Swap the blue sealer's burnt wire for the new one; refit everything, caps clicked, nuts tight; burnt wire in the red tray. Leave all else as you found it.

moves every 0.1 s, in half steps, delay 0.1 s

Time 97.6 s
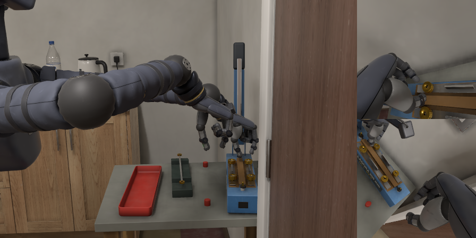C514 R519575505500600501595500532015t515526624i515568625m507543574r490541566l479539560e458530425 L548601564511599501405511470015t514474624i515434625m506455564r490458557l478459552e455556606

L477500516506558472500m500503505l500501503
L484500510504538482500m500501504r500500502l500500503
L494500504502514492500r500500502l500500502
Le498494504
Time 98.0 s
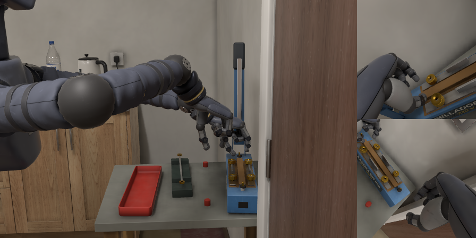C514 R519575505500600501595500532015t515526624i515568625m507543574r490541566l479539560e458530425 L544601567530595497405530509015t515474624i515432625m506458571r490459562l478460557e446560625

Lm500499502r500500502l501500501
Lr500500502l501500501
Lt500498500
Lt502481499
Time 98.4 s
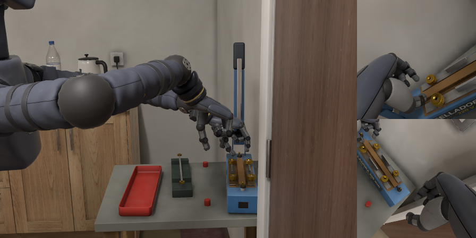C514 R519576504500600501595500532015t515526624i515568625m507543574r490541566l479539560e458530425 L544601567531595497406531510015t515474624i515431625m506457573r490459564l479460558e445560625

Lt506462487
Lt509456476
R500500500 Lt508463473
hold
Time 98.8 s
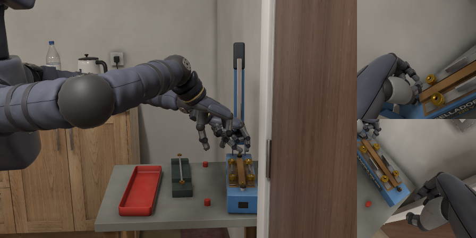C514 R519576505500600501595500532015t515526624i515568625m507543574r490541566l479539560e458530425 L544601567531595497406531510000t520442614i515431625m506457574r490459565l479460559e445560625

Li500503500
hold
hold
hold
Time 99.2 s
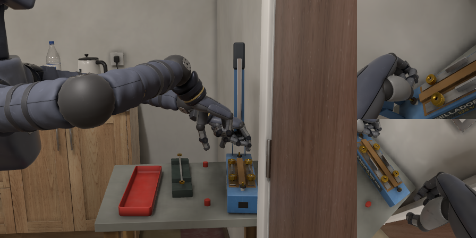C514 R519576505500600501595500532015t515526624i515568625m507543574r490541566l479539560e458530425 L544601567531595497406531510000t525428602i514426626m506456574r490459565l479460559e445560625

L502512501
L501524503
L501530503499500502500
L500526500
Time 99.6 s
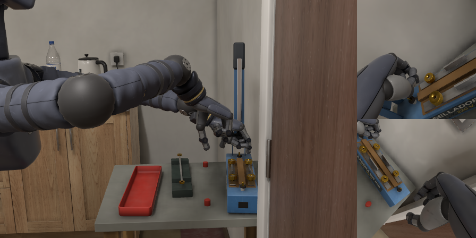C514 R519576505500600501595500532015t515526624i515568625m507543574r490541566l479539560e458530425 L544604568531595497406531510000t526427601i514427626m506456574r490459565l479460559e445561625

L499518493
L498508490
L487502490
L479500488
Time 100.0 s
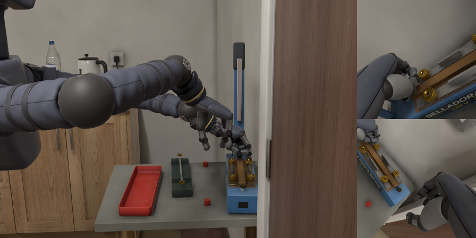C514 R519576505500600501595500532015t515526624i515568625m507543574r490541566l479539560e458530425 L544608566530595497405531510000t526426601i514427626m506456574r490459565l479460559e445563624

L480500482
L484498473
L492498465
L501500459
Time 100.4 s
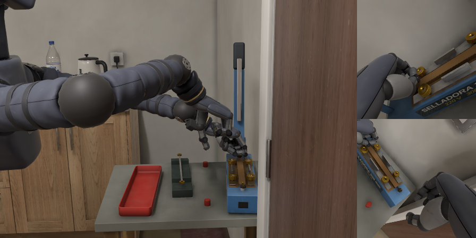C514 R519575505500600501595500532015t515526624i515568625m507543574r490541566l479539560e458530425 L541608565531595497405531509000t526426601i514427625m506456574r490459565l479460559e445564625

R501502494 L514502460500504500500
L524502476
R504502502 L529502498e513490482
L528500511
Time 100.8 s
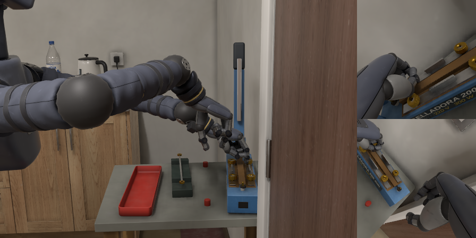C514 R519575504500600501595499532015t515526624i515568625m507543574r490541566l479539560e457530424 L542607558531595497405531510000t526426601i514429625m506457574r490459565l479460559e447565619

R498498504 L519498520
L512498526
L504500530
L496500533
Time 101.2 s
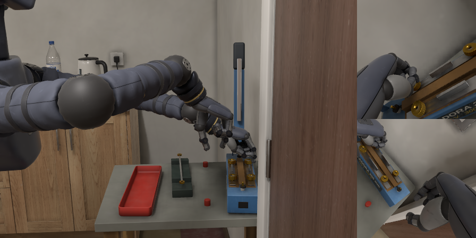C514 R519576504500600501595500532015t515526624i515568625m507543574r490541566l479539560e458530425 L547608560530595496405531511000t526426600i514427626m506456574r490459565l479460559e449563618

L485500528
L475498517
L472498503
L474500490
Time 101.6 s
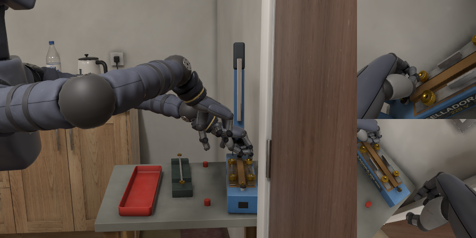C514 R519576505500600501595500532015t515526624i515568625m507543574r490541566l479539560e458530425 L545608566531595497405531510000t526425600i514427626m506456574r490459565l479460559e446564623

L482500483
L487500476
L493500468
R500500496 L501500459e515494478
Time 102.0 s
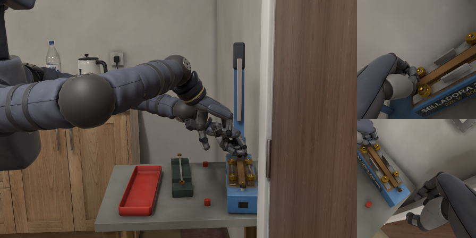C514 R519576505500600501595500532015t515526624i515568625m507543574r490541566l479539560e458530425 L541607565531595497405531509000t526425600i514428625m506457574r490459565l479460559e444565625

L515502463
L525502479
R501502503 L529504498
L528500511
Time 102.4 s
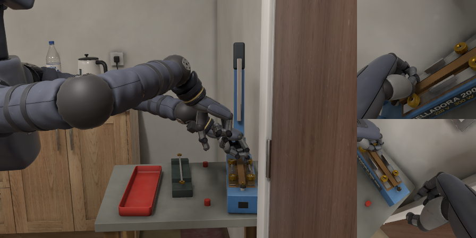C514 R519576504500600501595499532015t515526624i515568625m507543574r490541566l479539560e457530424 L543607558531595497405531510000t526425600i514428625m506457574r490459565l479460559e448564620

L519498520
L512498526
L505498531
R500498504 L497500534
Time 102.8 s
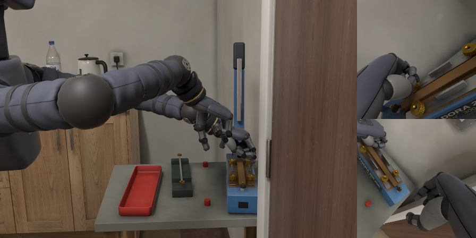C514 R519576504500600501595500532015t515526624i515568625m507543574r490541566l479539560e458530424 L547608560530595496405531511000t526425599i514427626m506456574r490459565l479460559e449563618

L484500530
R497498501 L476498518
L483498508
hold
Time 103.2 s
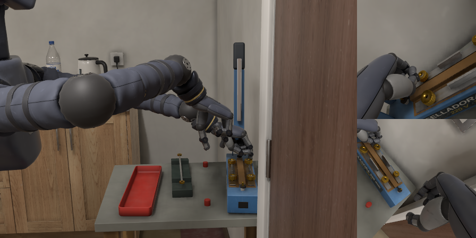C514 R519575505500600501595500532015t515526624i515568625m507543574r490541566l479539560e458530425 L545608566531595497405531510000t526425599i514427626m506456574r490459565l479460559e446564623

hold
hold
L488500497
L478500490
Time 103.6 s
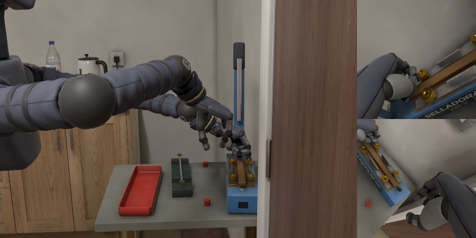C514 R519576505500600501595500532015t515526624i515568625m507543574r490541566l479539560e458530425 L544608566531595497405531510000t527425599i514428625m506457574r490459565l479460559e445564624

L480500482
L486500474
R501500498 L494500466
L502500461e514496480
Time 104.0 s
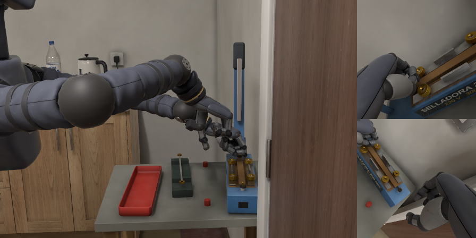C514 R519575505500600501595500532015t515526624i515568625m507543574r490541566l479539560e458530425 L541608565531595497405531509000t527425599i514428625m506457574r490459565l479460559e444565625

R503502495 L515500467
L525498479
R501500503 L530498496
L526500510
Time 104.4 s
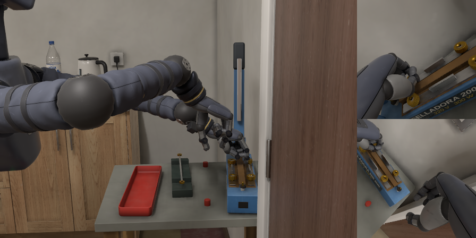C514 R519576504500600501595500532015t515526624i515568625m507543574r490541566l479539560e458530424 L543608558531595497405531510000t526425599i514429625m506457574r490459565l479460559e448564620

L519498520
L514498526
L507500532
L497500536
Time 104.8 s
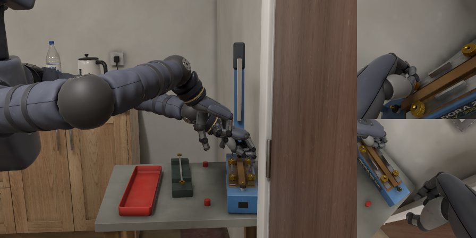C514 R519576504500600501595500532015t515526624i515568625m507543574r490541566l479539560e458530425 L547608560530595496405531511000t527425599i514427626m506456574r490459565l479460559e449564618

L484500530
L475500517
L472498503
L474500490e491498514
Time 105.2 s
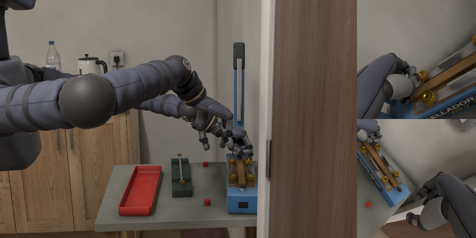C514 R519576505500600501595500532015t515526624i515568625m507543574r490541566l479539560e458530425 L545608566531595497405531510000t527424599i514427626m506456574r490459565l479460559e446564623

L482500483
L487500476
L495500469
R500500496 L503500460
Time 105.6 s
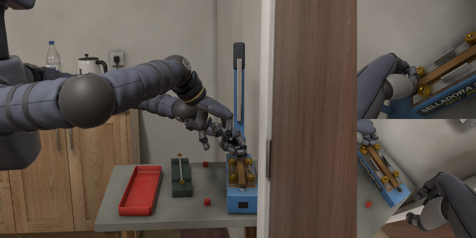C514 R519576505500600501595500532015t515526624i515568625m507543574r490541566l479539560e458530425 L541608565531595497405531509000t527424599i514428625m506456574r490459565l479460559e445564625

L516502466
L525500479500502500500
L528500497
L526500510
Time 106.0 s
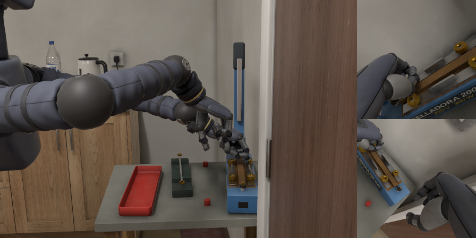C514 R519576504500600501595499532015t515526624i515568625m507543574r490541566l479539560e458530424 L543608558531595497405531511000t527425599i514429625m506457574r490459565l479460559e448565620

L520498518
L514500526
L505500531
R500500504 L497500536
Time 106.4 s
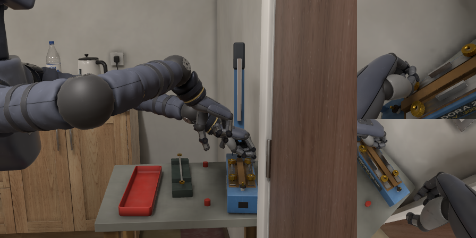C514 R519576504500600501595500532015t515526624i515568625m507543574r490541566l479539560e458530424 L547608560531595496406531511000t527424599i514427626m506456574r490459565l479460559e448564618

L484500530500498500500
R497498501 L478500519e486496525
L484500506
L494500499
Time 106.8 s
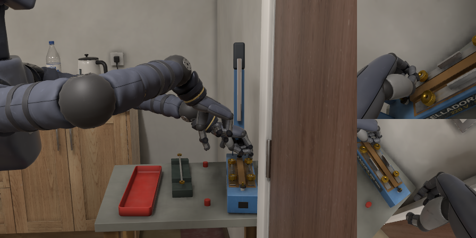C514 R519576505500600501595500532015t515526624i515568625m507543574r490541566l479539560e458530425 L545608566531595496405531510000t527424598i514427626m506456574r490459565l479460559e446564623

hold
hold
L488498497
L478498490
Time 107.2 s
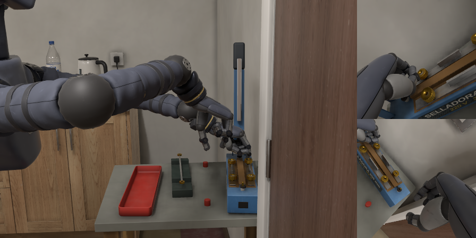C514 R519576505500600501595500532015t515526624i515568625m507543574r490541566l479539560e458530425 L544608566531595496405531510000t527424598i514428625m506457574r490459565l479460559e445563624

L480500482
L485500475
L494500466
L504500462
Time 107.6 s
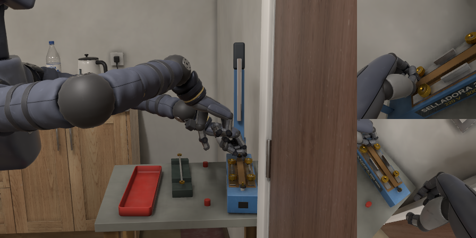C514 R519576505500600501595500532015t515526624i515568625m507543574r490541566l479539560e458530425 L541608565531595497405531509000t527424598i514428625m506457574r490459565l479460559e444564625

L516500470
L524500482
L529500496
L529500509
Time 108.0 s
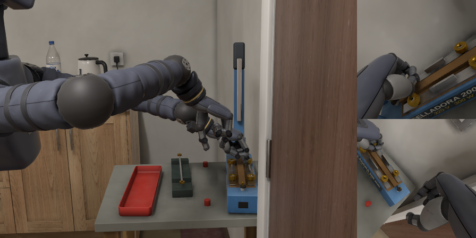C514 R519576504500600501595499532015t515526624i515568625m507543574r490541566l479539560e458530424 L543608558531595496405531511000t527425599i514430625m506457574r490459565l479460559e447565620

L520500518
L512500526
L505500531e495490515
L497500534
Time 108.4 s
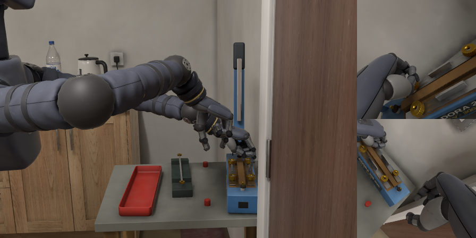C514 R519576504500600501595500532015t515526624i515568625m507543574r490541566l479539560e458530424 L547608560531595496406531511000t527424598i514427626m506456574r490459565l479460559e448564618

R498498504 L486500531
L477500520
L483498508
L493498501
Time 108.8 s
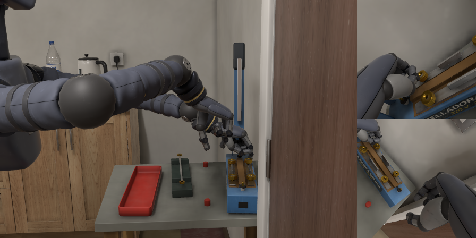C514 R519576505500600501595500532015t515526624i515568625m507543574r490541566l479539560e458530425 L545608566531595496405531510000t527424598i514427626m506456574r490459565l479460559e446563623

hold
hold
L489500495
L479500493
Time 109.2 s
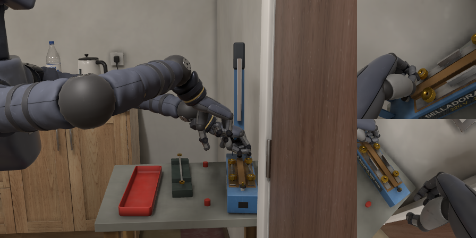C514 R519576505500600501595500532015t515526624i515568625m507543574r490541566l479539560e458530425 L544608566531595496405531510000t527424598i514428625m506457574r490459565l479460559e445563624

L480500486
L486500478
L493500472
L497500468
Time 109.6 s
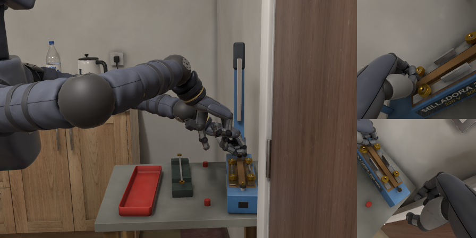C514 R519575505500600501595500532015t515526624i515568625m507543574r490541566l479539560e458530425 L541608565531595497405531509000t527424598i514428625m506457574r490459565l479460559e444564625

L497498474
L492492488
L493480497
L501472507
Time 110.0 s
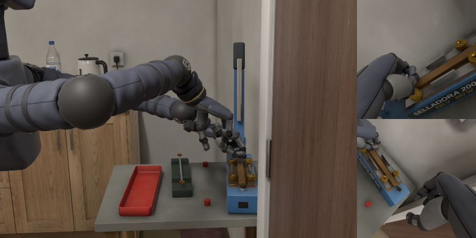C514 R519576504500600501595500532015t515526624i515568625m507543574r490541566l479539560e458530425 L539607559531595496405531510000t527424598i514428625m506457574r490459565l479460559e445565623

L521474532
L537478553e499476511
L530486540e501480507
hold
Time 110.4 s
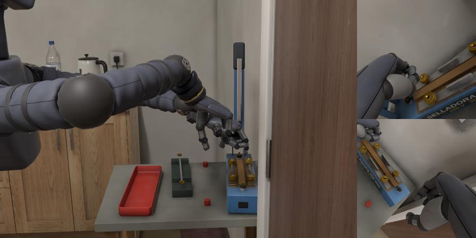C514 R519575505500600501595499532015t515526624i515568625m507543574r490541566l479539560e458530425 L543601566531595496405531510000t527424598i514428625m506457574r490459565l479460559e445561625

hold
hold
hold
hold
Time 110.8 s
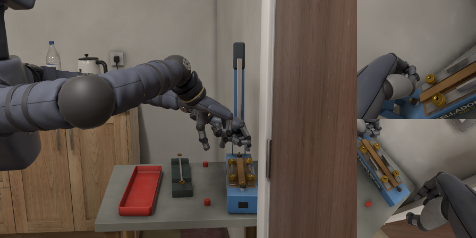C514 R519576505500600501595500532015t515526624i515568625m507543574r490541566l479539560e458530425 L545601568531595496405531510000t527424598i514428625m506457574r490459565l479460559e446560625

L514502489507518519500t493537523r500501501l501500501
L528498478512536536500t491547526
L531490475510538535500t491544523i501502500
L524494476508532530500t493526507
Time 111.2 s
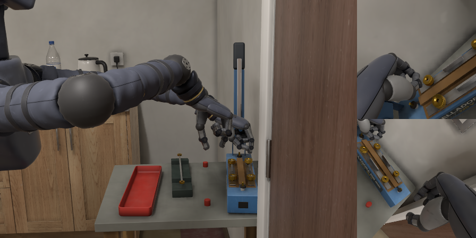C514 R519575505500600501595500532015t515526624i515568625m507543574r490541566l479539560e458530425 L547601566517599498404517524000t522447616i515431625m506457574r490460566l480460559e450555619

L520496481507528528500t496512502
L512498488505520518500
hold
hold
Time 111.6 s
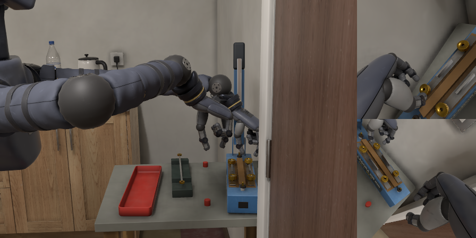C514 R519576505500600501595500532015t515526624i515568625m507543574r490541566l479539560e458530425 L551600561497600501410497544015t516474624i515431625m506457574r490460566l479460560e457551601

hold
hold
L500500500500500500500
L500510500
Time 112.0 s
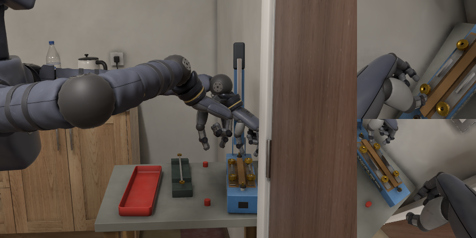C514 R519575505500600501595500532015t515526624i515568625m507543574r490541566l479539560e458530425 L551600562497600501410497544016t515475624i515431625m506457574r490460566l479460560e457551600

L500522500
L500526500
L500522500
L499514502
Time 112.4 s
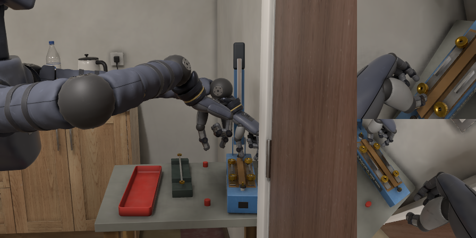C514 R519576505500600501595500532015t515526624i515568625m507543574r490541566l479539560e458530425 L551603561497600501410497544016t515475624i515431625m506457574r490460566l479460560e457553600

L500506500
L500502500
hold
hold
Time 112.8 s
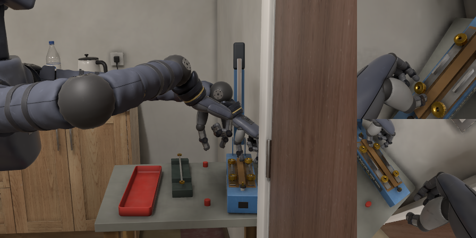C514 R519576505500600501595500532015t515526624i515568625m507543574r490541566l479539560e458530425 L551606561497600502410497544016t515475624i515431625m506457574r490460566l479460560e457554599

L497502501t500494500i500504500l499501500
hold
Li500505500
Lt500495500i500505500
Lt500495500i500501500
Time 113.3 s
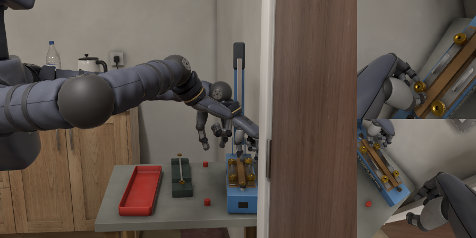C514 R519575505500600501595500532015t515526624i515568625m507543574r490541566l479539560e458530425 L550606562497600502410497544011t515472625i515434626m506457574r490460566l478461560e457554600

L500502500t500497499i500503499
L500498500t501492497i501508497m500500499r500499499l501499498
L500496500500494500500t501487496i502514496m500500497r500500497
L500494500500468500500t501486496i502516496l501499497
L500494500500440500500i502515496m500500497r500500497
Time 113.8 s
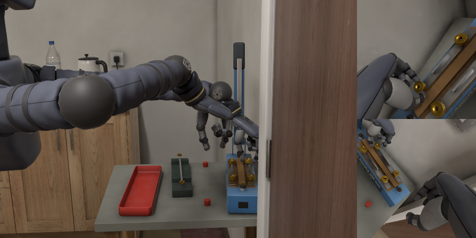C514 R519576505500600501595500532015t515526624i515568625m507543574r490541566l479539560e458530425 L551606562496600501408496539009t515470624i515436625m506456572r490460564l479460558e457554600

L498494499500422500500t501486496m500500497r500500497l501500498e502492492
L498496499500414500500m500500497r500500497l500500498
L500496500500410500500t503486496m500500497r500500497l500500498
L500494500500408500500
